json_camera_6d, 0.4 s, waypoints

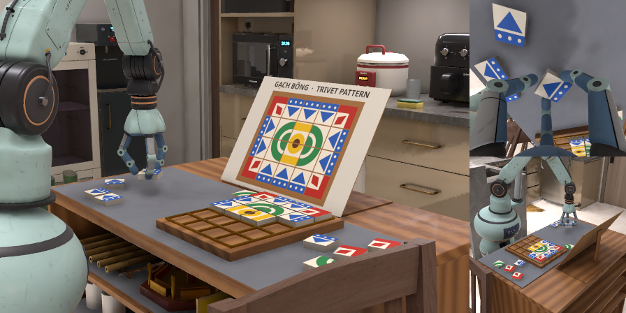R -210 32 1516, 0 97 22, 99 3 -14, 46, tips 0 -27 145, 30 14 146, -30 14 146. Base. Camera 418, 0 -98 -21
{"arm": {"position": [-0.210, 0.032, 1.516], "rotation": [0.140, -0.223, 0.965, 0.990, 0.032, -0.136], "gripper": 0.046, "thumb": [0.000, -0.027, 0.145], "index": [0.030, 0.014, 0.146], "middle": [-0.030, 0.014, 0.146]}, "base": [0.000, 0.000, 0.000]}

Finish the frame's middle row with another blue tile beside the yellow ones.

{"arm": {"position": [-0.107, 0.051, 1.400], "rotation": [0.411, -0.261, 0.873, 0.911, 0.096, -0.400], "gripper": 0.031, "thumb": [0.000, -0.027, 0.145], "index": [0.021, 0.012, 0.144], "middle": [-0.021, 0.012, 0.144]}, "base": [0.000, 0.000, 0.000]}
